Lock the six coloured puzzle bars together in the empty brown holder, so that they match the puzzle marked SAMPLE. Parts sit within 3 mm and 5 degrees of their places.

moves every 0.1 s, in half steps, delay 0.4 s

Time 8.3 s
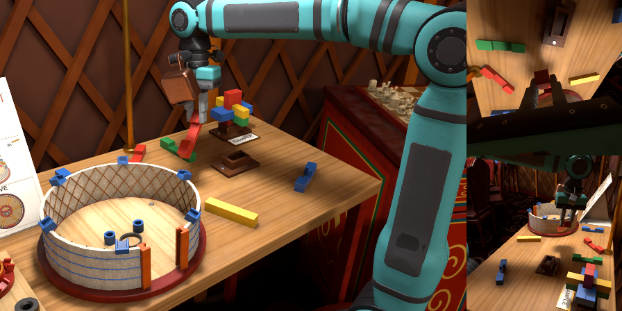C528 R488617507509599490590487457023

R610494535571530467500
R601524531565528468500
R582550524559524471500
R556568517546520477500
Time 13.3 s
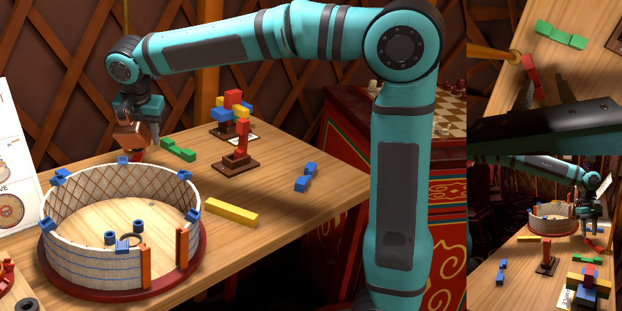C528 R454638512507596526599497484042

hold
hold
hold
R503508502
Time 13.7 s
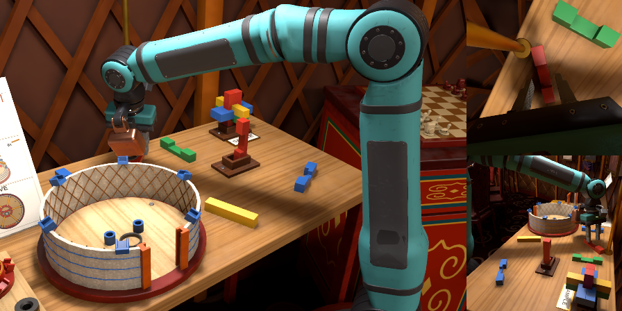C528 R449645513502598521600500491042

R502520504
R503528507
R503532507
R504530505
R502526504
hold
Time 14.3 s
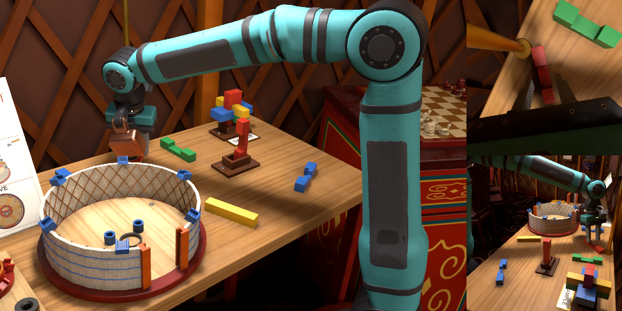C528 R449646513502598521600500491042

R502508501
hold
R502500501500500500460
R502500501500500500460
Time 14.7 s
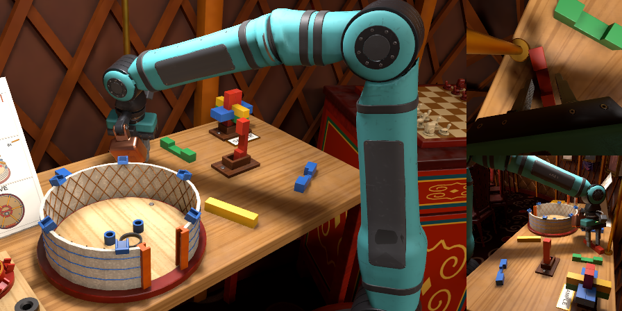C528 R449651514502598521600500491042

R502500501500500500472
hold
hold
hold
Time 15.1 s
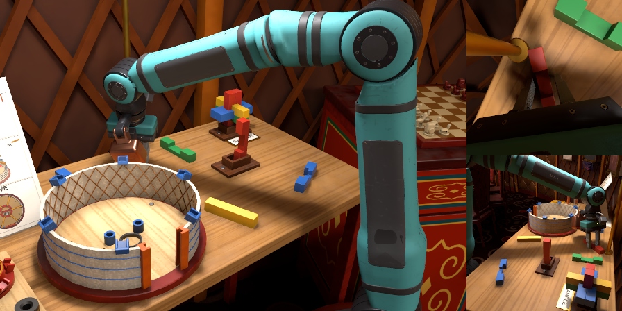C528 R449652514502598521600500491027

R501478498502502501500
R500458496502508501500
R498446492500522500500
R499446487500540500500
R496456483500556500500
R495464478500568500500
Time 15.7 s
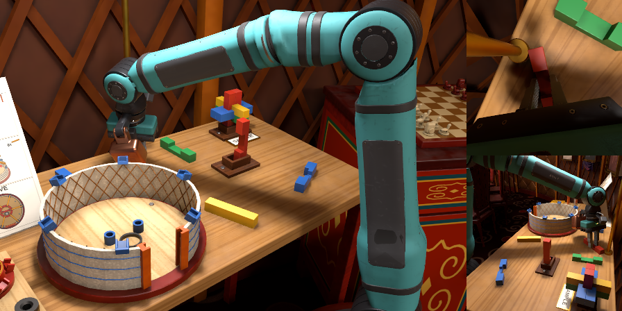C528 R449651514502598521600500491022

R494472472500574500500
R493482467500578500500
R489492465500580500500
R489502462500580500500
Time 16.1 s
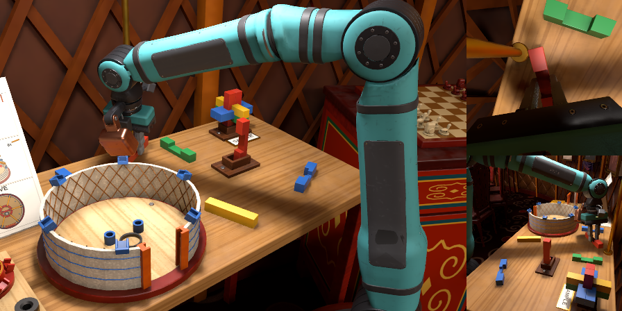C528 R448644513506598520596500472022

R489514465500580500500
R490528467499578502500
R493544474499562502500
R496550483499542502500
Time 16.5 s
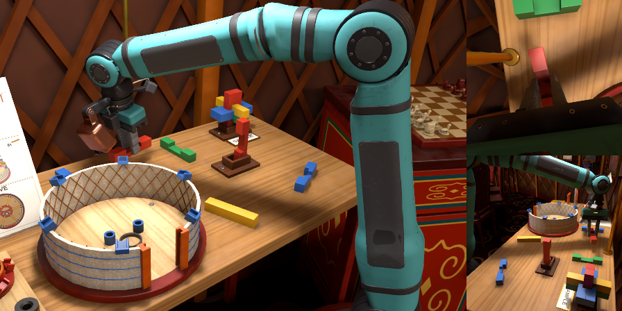C528 R447641508513598516577500436022

R499546490
R500534496
R501520498
hold
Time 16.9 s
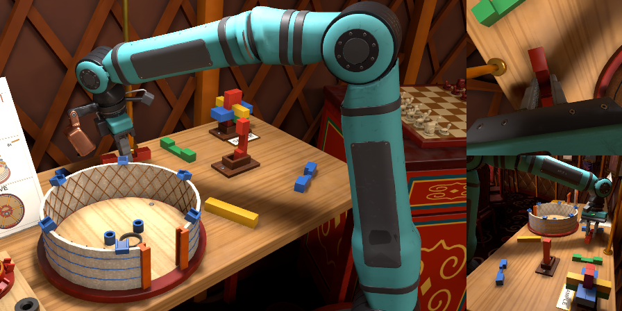C528 R445646503518598510548500412022

hold
hold
hold
hold
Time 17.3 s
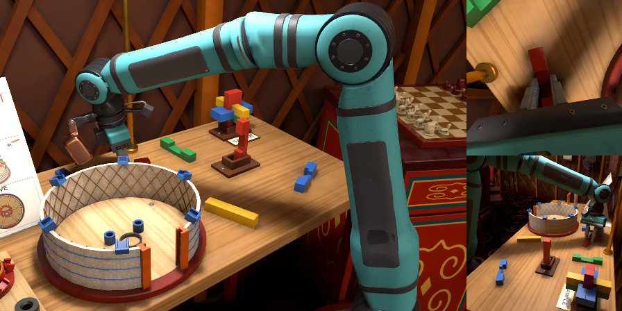C528 R445652503518598509542500409022

R501498498500500500516
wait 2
R502498501
R502494501
R500478500
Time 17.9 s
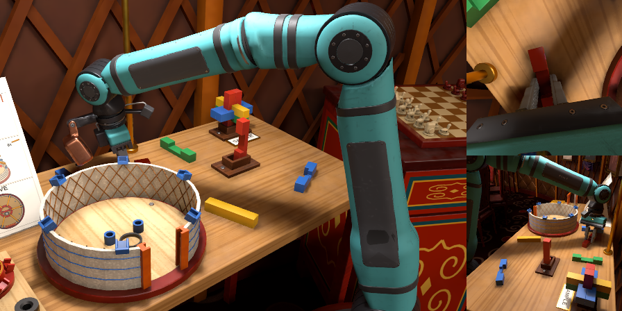C528 R445652503518598509542500409033

R500458500499500502503
R508436503496500509500
R521426509491500521500
R537434517482500539500
R551448523475500553500
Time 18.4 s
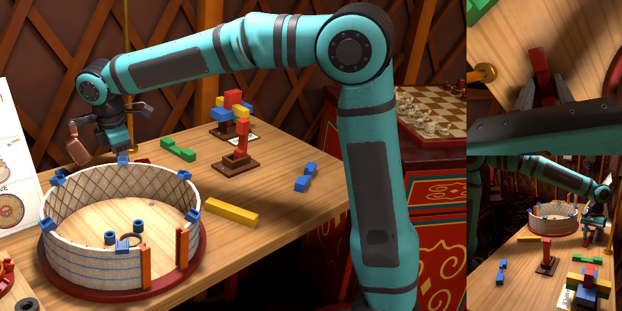C528 R445651503518598509542500409038

R557466527471500564500
R558476525467500569500
R556480524466500571500
R553484525467500569500
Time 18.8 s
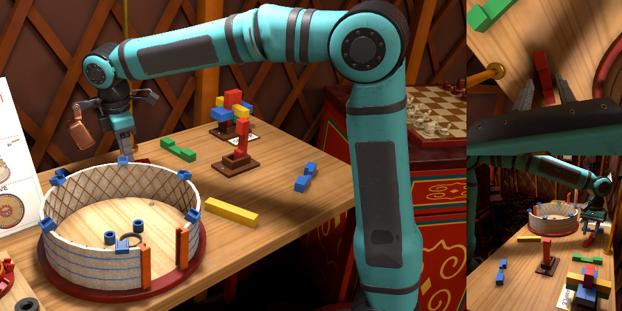C528 R447642503511599505542500409041

R553492525470500569500
R549504524472500565500
R531524515476502556500
R510540506481502545500
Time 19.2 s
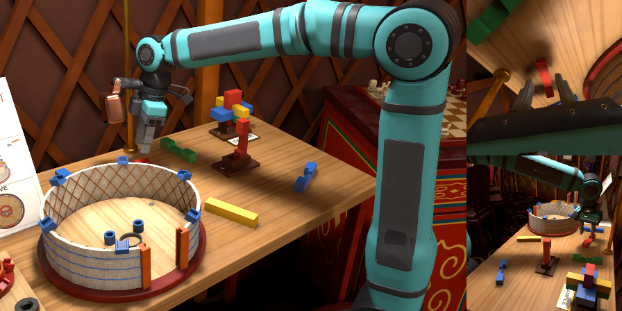C528 R455638507478597489543499410041

R498538499486502529500
hold
R499510497497500508500
R501502498
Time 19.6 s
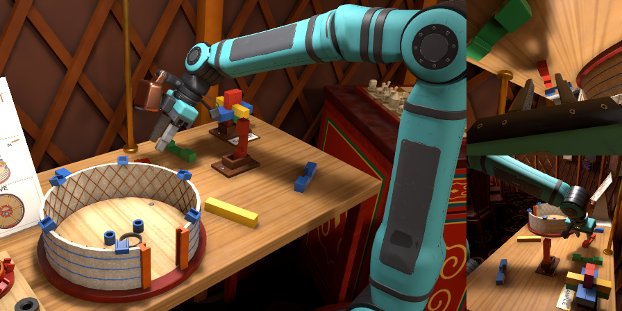C528 R462638510447581475543500410041

hold
hold
R493508496
R488520492
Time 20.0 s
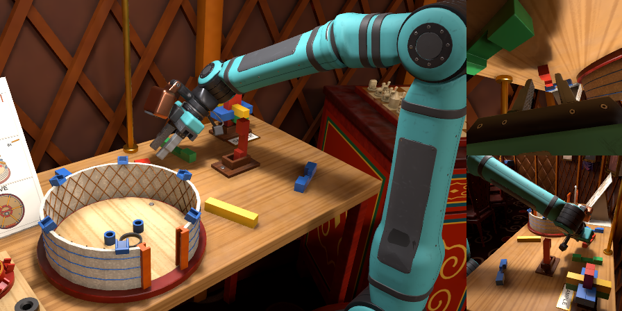C528 R462643510437572471542500409041

R483530489
R482534491
R485530490
R487526491
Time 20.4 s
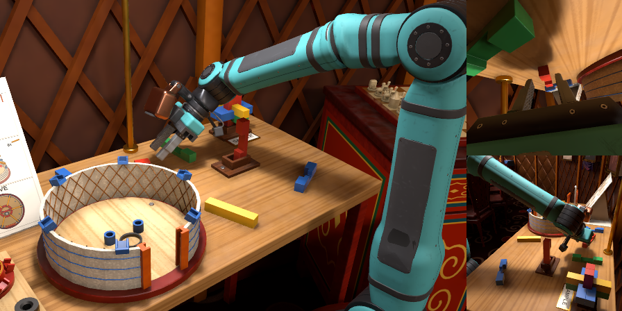C528 R461644510437572471542500409041

R491518492
hold
hold
R500498500500500500460
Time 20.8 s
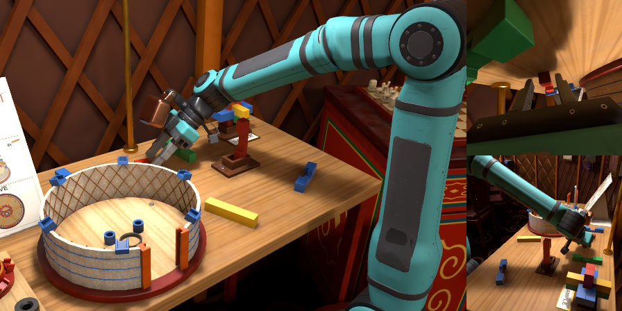C528 R459649509437572471542500409041

R500498500500500500460
R500498500500500500466
hold
R501498498
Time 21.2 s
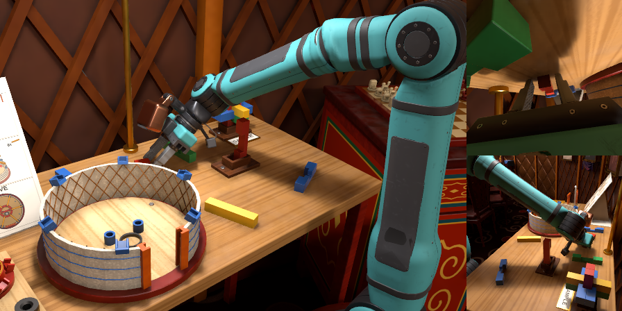C528 R458651508437572471542500409041

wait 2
R507476497498502499500
R513454499493508496500
R523434498482518491500
R530430498471530486500
R537432498460542481500
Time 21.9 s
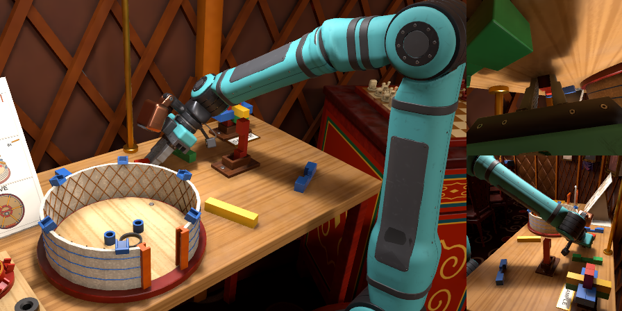C528 R458651508437572470542500409023

R542436498451550476500
R544442498448556474500
R546446499446558473500
R544450498445558472500
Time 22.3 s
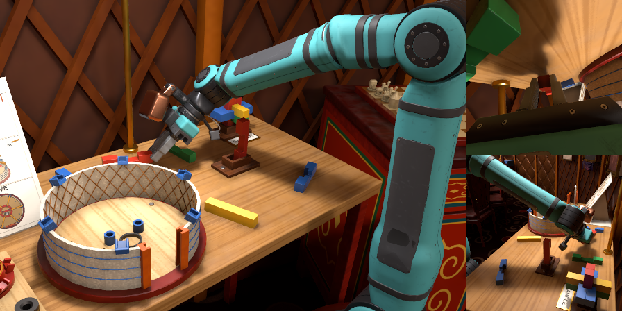C528 R460644508437572470536493407023

R544454498446558470500
R544456498446558470500
R543460496446558470500
R543462496446558470500
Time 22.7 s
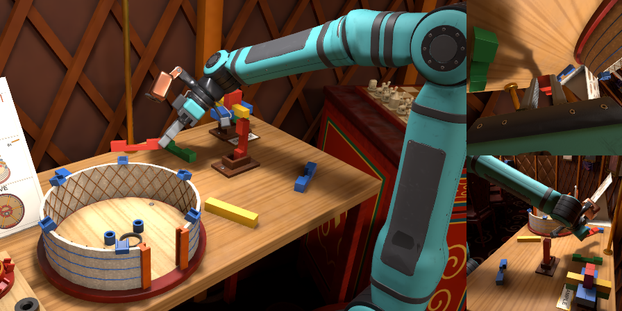C528 R466635508438572468507465406023

R543462496446558470500
R543464496447558468500
R543464496447558468500
R543466496448558467500
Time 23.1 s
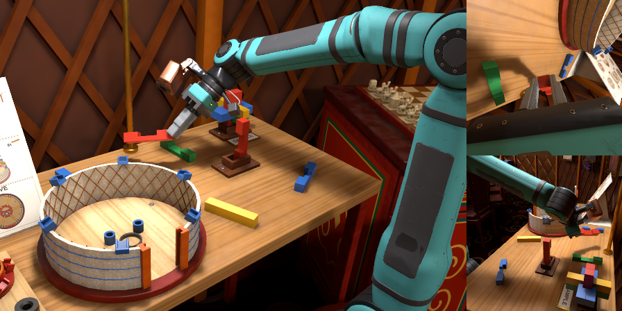C528 R473629508439572467474442423023

R544466498448558467500
R544466498448558467500
R546466499448558467500
R548466500448558467500
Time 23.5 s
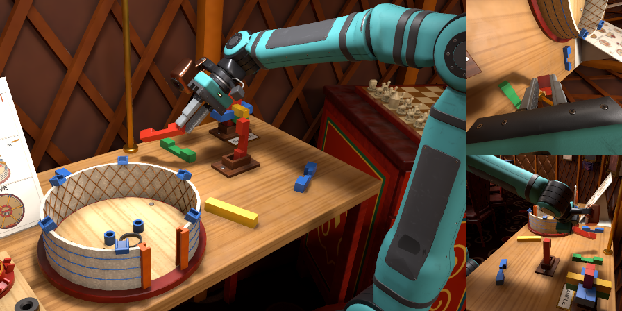C528 R479623508440572464445431454023

R549466498449558465500
R550466499449558465500
R554468501449558465500
R558470502449558465500
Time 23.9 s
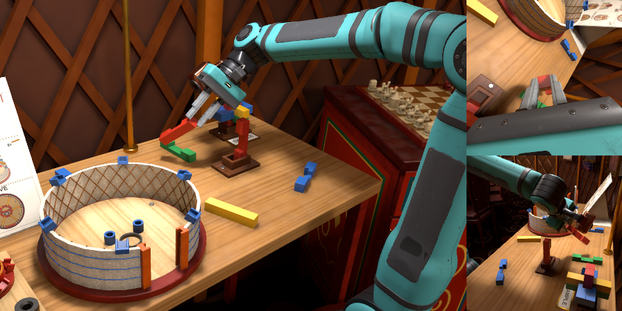C528 R485619508441572463425435493023

R563474505452558464500
R565480506455554466500
R566490509460548470500
R561506513466538476500
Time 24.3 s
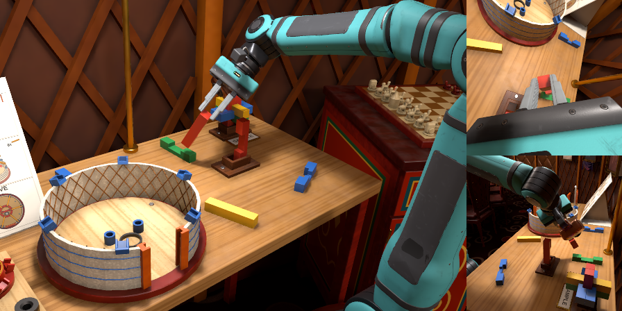C528 R493614508443572461418453533023

R554520516474528481500
R536520514484516488500
R521514509
hold
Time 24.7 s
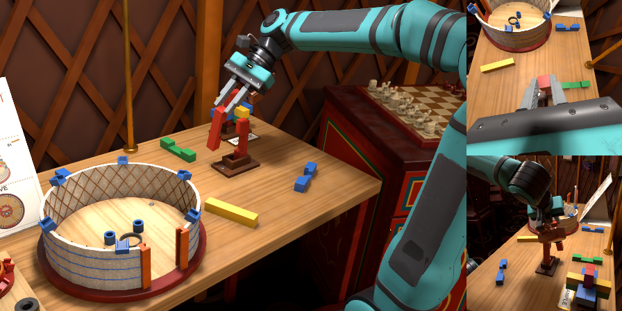C528 R502611509443572460427478564023

hold
hold
hold
R506502502
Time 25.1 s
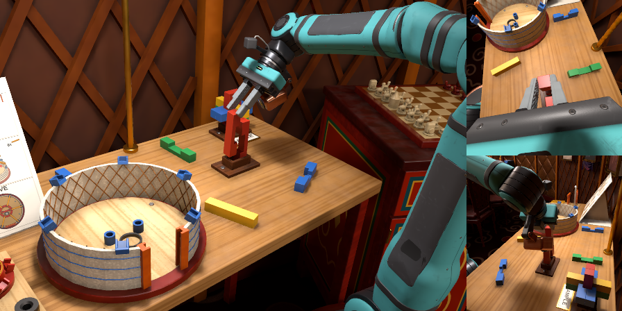C528 R508614511445572458434492575023

R511506505
R515508507
R512508508499502502500
R509508504
R504508500
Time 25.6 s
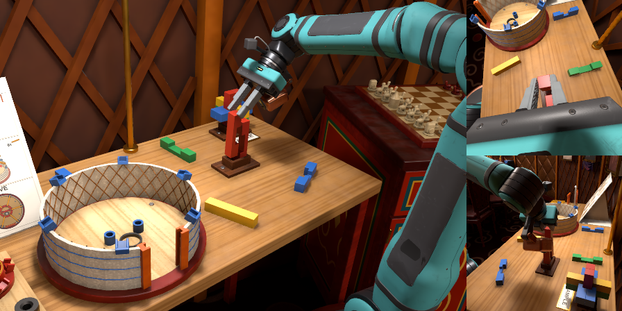C528 R509614511445572458434493575023

R504508500499500502500
R504508500498500499500
R501512506494500498500
R497516508492500495500
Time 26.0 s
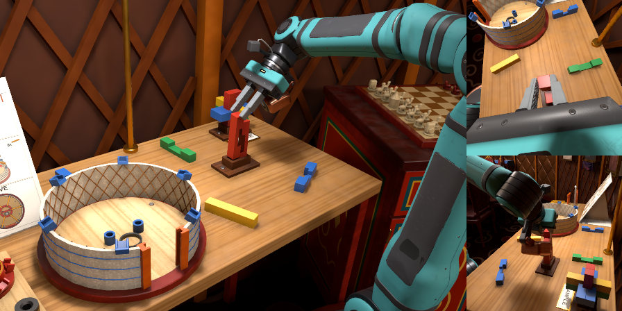C528 R511616513444572458435493575023

R496522509490500494500
R497522508492500495500
R500520504
R501514503497500498500
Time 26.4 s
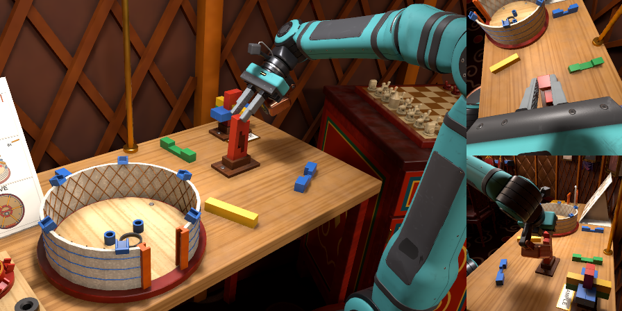C528 R511617513444571457435494575023

hold
hold
R501502498
hold
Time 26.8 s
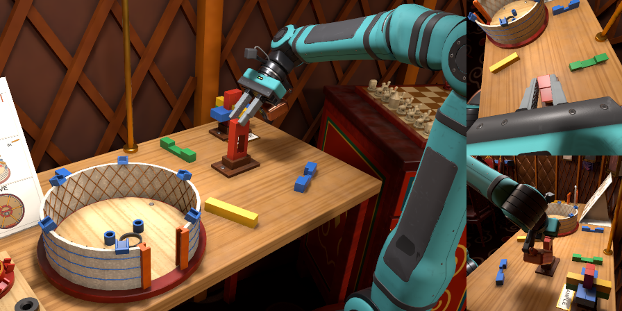C528 R510621514445570454434499576023

hold
R501500498500500500516
hold
hold
hold
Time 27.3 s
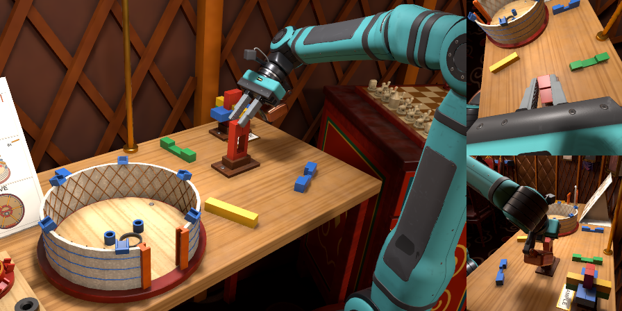C528 R510622514446570453434499575023

R507490504
R519474515
R511460531506490494503
R487452546517472485500
R457456553528454475500
